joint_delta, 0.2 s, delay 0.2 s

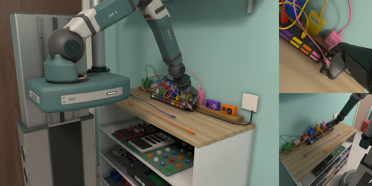R joints -89 51 101 -9 6, 50 602 18, -6 0 -100, 9 100 0, 4, tips 17 34 105, 18 60 109, 6 45 64. Torso joints 712. Base. Camera 813 -273 376, -78 58 -24, 60 80 1

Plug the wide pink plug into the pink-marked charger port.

R498511497492501496t500503499i501495498m500500500 B500500500
